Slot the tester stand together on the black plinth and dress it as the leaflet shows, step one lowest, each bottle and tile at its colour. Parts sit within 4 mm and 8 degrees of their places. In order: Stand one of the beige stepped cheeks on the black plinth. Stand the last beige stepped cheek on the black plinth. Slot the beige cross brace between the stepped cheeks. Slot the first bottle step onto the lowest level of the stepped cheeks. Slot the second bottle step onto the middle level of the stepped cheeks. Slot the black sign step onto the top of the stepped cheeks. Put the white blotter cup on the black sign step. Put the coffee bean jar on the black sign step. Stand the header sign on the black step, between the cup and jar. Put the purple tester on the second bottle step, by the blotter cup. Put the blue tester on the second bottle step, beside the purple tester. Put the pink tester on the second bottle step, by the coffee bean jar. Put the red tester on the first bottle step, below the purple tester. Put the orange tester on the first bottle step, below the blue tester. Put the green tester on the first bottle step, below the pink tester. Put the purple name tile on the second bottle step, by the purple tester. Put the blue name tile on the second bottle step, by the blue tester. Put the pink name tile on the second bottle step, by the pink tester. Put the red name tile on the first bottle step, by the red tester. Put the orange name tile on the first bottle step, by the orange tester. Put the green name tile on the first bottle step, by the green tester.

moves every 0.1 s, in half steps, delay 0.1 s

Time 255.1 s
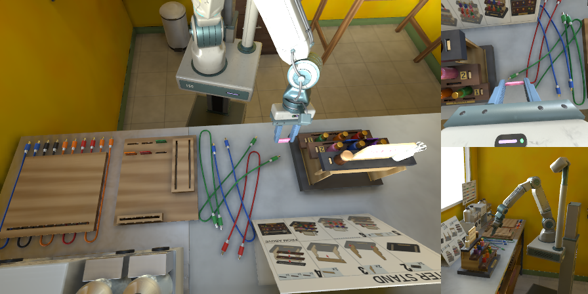C567 R561643320502594466400500493039e504539389

R612478507
R612478509e549528466
R608480508
R595490502
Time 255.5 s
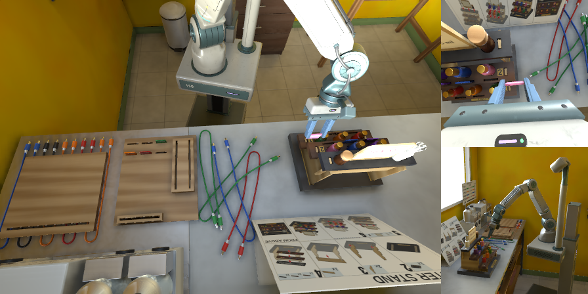C567 R584638322502594466400500494039e515545383

R578502495
R548518491
R524528490
R508530494
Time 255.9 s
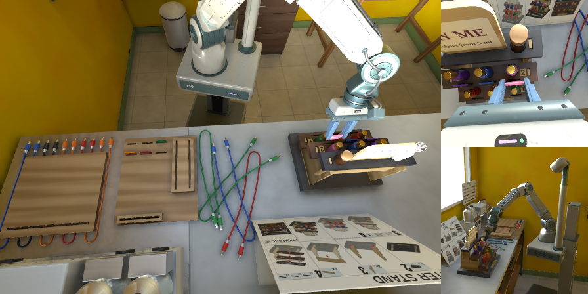C567 R595641320502594466400500493039e523551378

R502526499
R499518502
hold
hold
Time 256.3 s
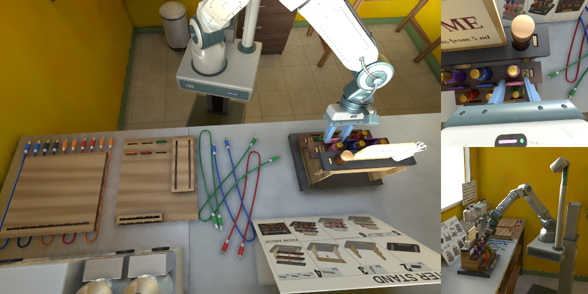C567 R596645320502594466400500493039e524552377

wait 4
R500506500
R501512498
R500514500
R500514500
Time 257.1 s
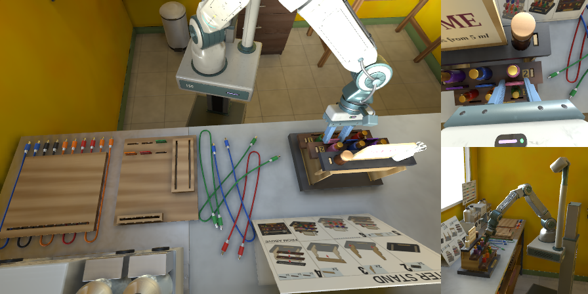C567 R596647320502594466400500493039e524552376

R498514499
R498516499
hold
hold
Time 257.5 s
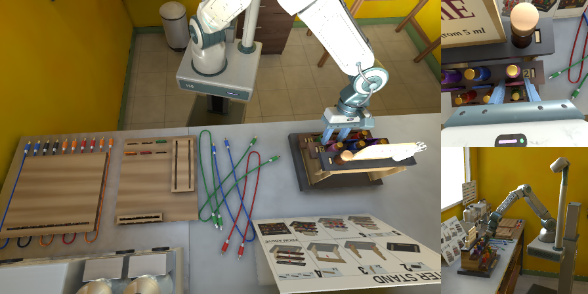C567 R596649320502594466400500493039e525553376

hold
R500504500502500501510
R500504500502500501509
hold
hold
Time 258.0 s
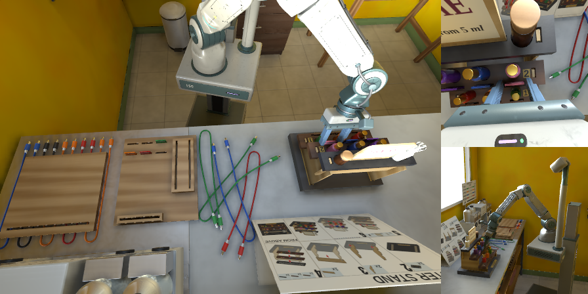C567 R596650320502594467400500493048e525553375

hold
hold
R499480502
R494462507
R467454514
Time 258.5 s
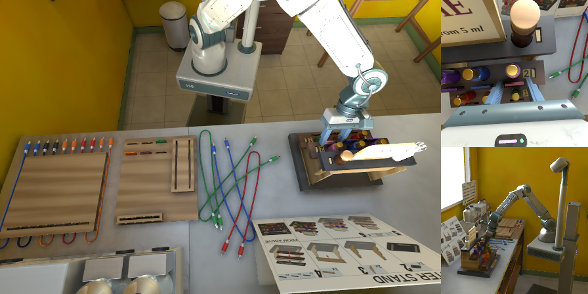C567 R596647320502594466400500493048e524552377

R435460517
R404478515
R389500510
R381516502
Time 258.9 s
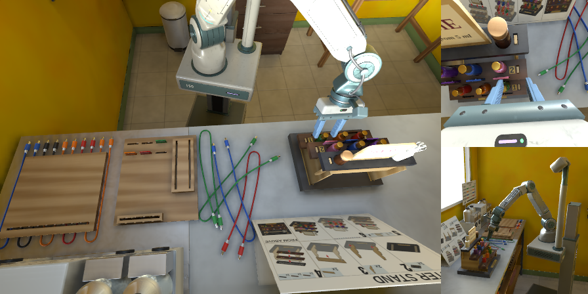C567 R581641323502594466400500493048e512543385

R383520494
R384524490e448480523
R385526488e451484519
R383526488e455486519
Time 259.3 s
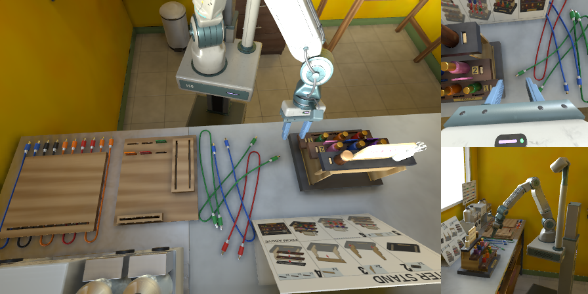C567 R557646322503594466400500493048e501538391

R382526490e460490518
R384526490e463492514
R385526488e464494511
R385524488e463496506
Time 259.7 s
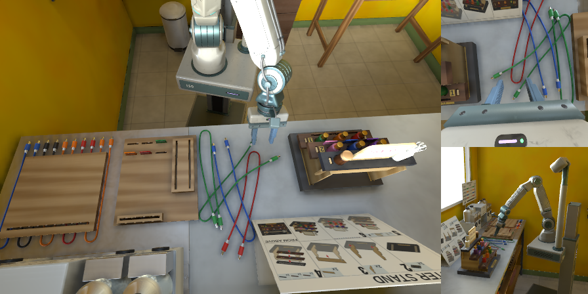C567 R533651320503594466400500493048e493537394

R384524492e460498503
R383520496
R382518498
R383516502
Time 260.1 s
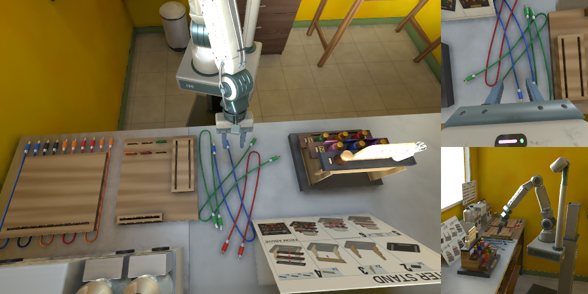C567 R508656318503594466400500493048e484536395

R382514506
R381514508
R381512508
R381512508
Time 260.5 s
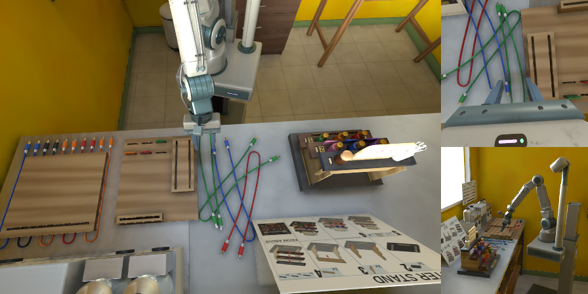C567 R484659320503594466400501493048e473537397

R381512510
R381512510
R383512509e420522519
R383512509
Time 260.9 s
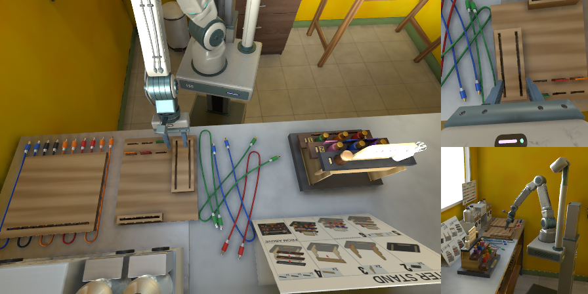C567 R459661321503594466400501493048e457541400

R383514511
R394516508
R409520506
R442526500499500502500
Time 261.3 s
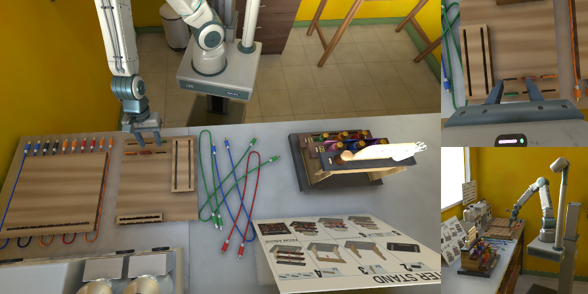C567 R436664323503594466400501493048e442547404

R474532497
R495522496
hold
hold
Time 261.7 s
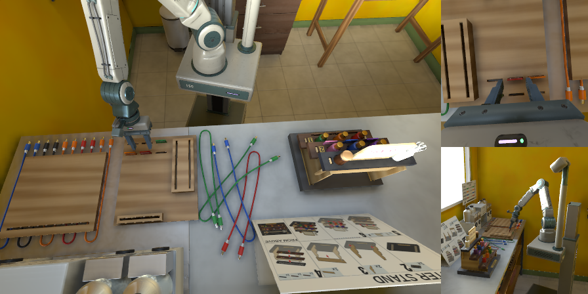C567 R430670323503594466400500493048e439550402

hold
hold
hold
R501510498498500499500
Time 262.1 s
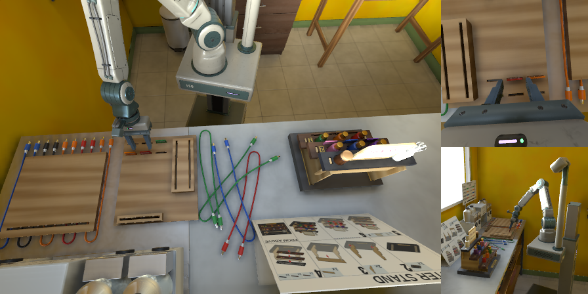C567 R430669323502594466400500493048e439549402

R502522494
R502532492499500498500
R502534492
R500532494
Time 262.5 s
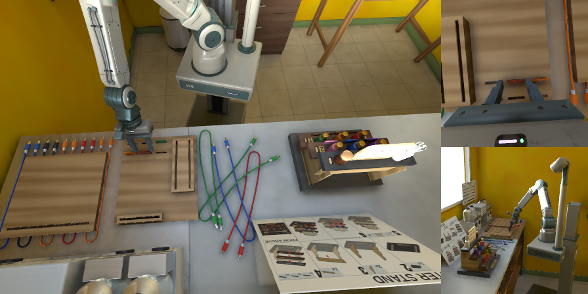C567 R431675322504594465400501493048e437553398

R501524496
R501512498
hold
hold
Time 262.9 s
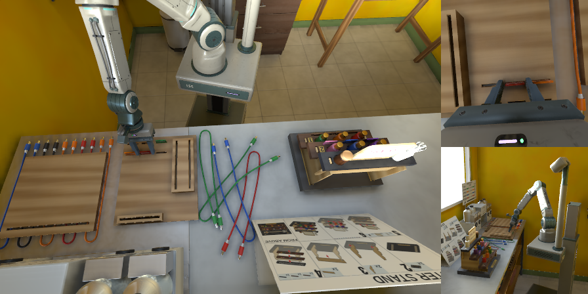C567 R431678321503594465400501493048e436554396

R500500500500500500460
R500500500500500500460
R500500500500500500460
R500500500500500500490
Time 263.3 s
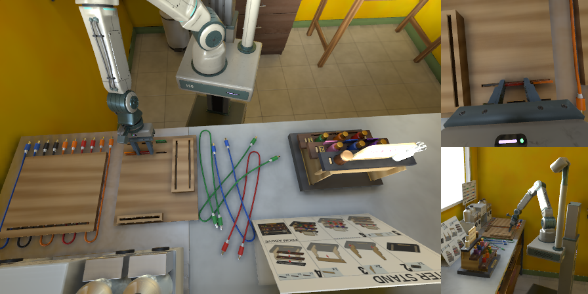C567 R431678321503594465400501493039e436554396

R500500500500500500490
R500500500500500500490
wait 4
R500482500
R506464500
R530452496
R558456492
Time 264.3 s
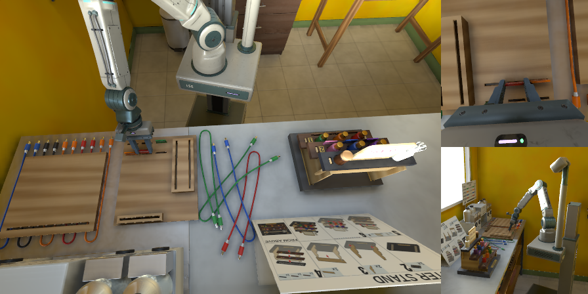C567 R433672321503593465400501493039e439551399

R587462485
R604470484
R613476482
R613478482
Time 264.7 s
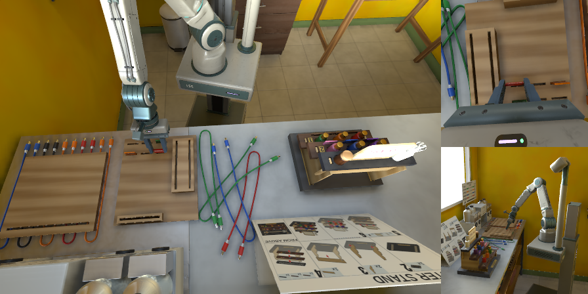C567 R453666317503594465400501493039e454544395

R614478486
R615478491
R615480497
R615484503
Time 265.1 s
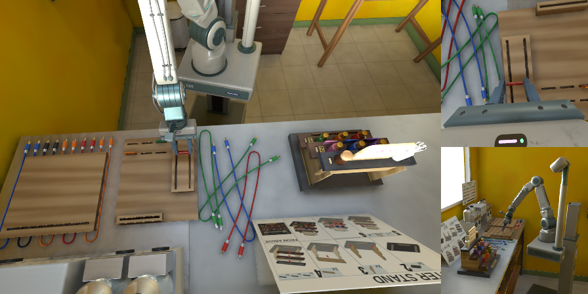C567 R477661315503594465400501493039e471539393

R615488512e565486504
R614490517
R612492521
R616492524
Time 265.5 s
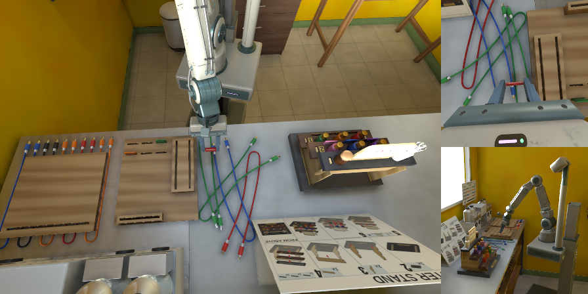C567 R501659319503594465400501493039e485537394

R616494524
R614494524
R614494524
R615492526
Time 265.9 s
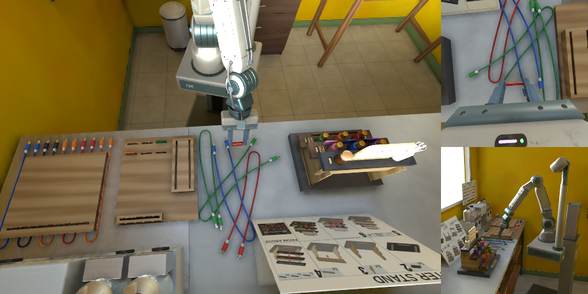C567 R525658324503594465400500493039e496536395

R613492526
R614494524
R614494524
R616494524
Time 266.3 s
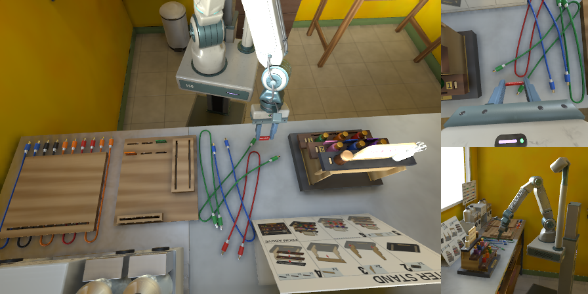C567 R548656329502594465400500493039e506538394

R616492524e541516480
R614494524502500499500e543520479
R612494523e549522481
R613492526e554524484
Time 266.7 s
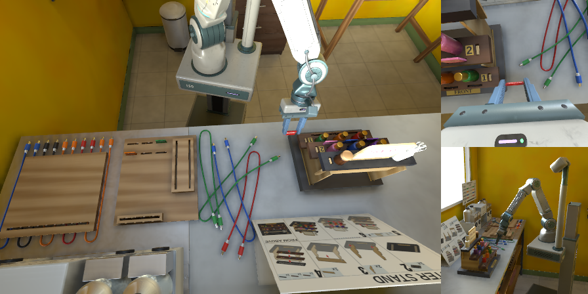C567 R572655334503594466400500494039e516542391

R613492526e557526483
R614492524
R614494524
R614494524
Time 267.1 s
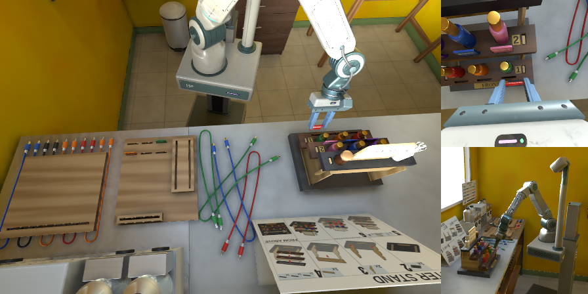C567 R596653339503594466400500494039e528548387

R615494520
R613494513
R603500496
R588504481
